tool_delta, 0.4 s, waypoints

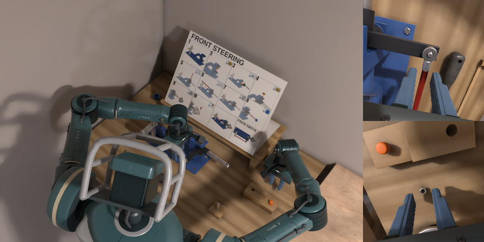R 375 1498 999, -1 100 0, -77 -1 63, 26. L 19 1429 1073, 0 100 0, -64 0 -77, 22. Base. Camera 1533, 2 76 65, 100 -2 0

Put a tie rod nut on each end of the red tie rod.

R501501500500500501500 L465489470499500457504 B500500500
